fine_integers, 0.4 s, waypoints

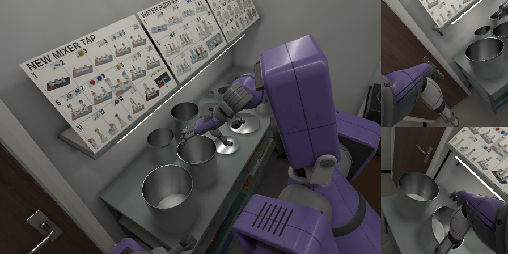R 428 -2 258, 0 0 -100, 86 50 0, 96, tips 15 -36 107, 21 130 107, 4 130 109, -13 131 104. L 304 408 301, 0 0 -100, -100 0 0, 96, tips 15 12 123, 21 -106 124, 4 -106 125, -13 -107 122. Base. Camera 65 436 847, 53 -54 -65, -78 -62 -11
42759,-190,25771,-15636,-27227,17,9600,1472,-3607,10663,2103,12976,10701,382,13023,10858,-1269,13055,10422,30410,40830,30124,-22212,22215,-20,9600,1501,1201,12307,2111,-10568,12423,395,-10622,12530,-1256,-10690,12155,0,0,0

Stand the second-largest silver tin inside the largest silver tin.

43538,-503,25750,-15055,-27556,173,9600,1468,-2468,11556,2101,11784,11649,382,11828,11807,-1266,12009,11320,30412,40840,30136,-22213,22222,-14,9600,1501,1201,12307,2111,-10568,12423,395,-10622,12529,-1256,-10690,12154,-7,-3,1
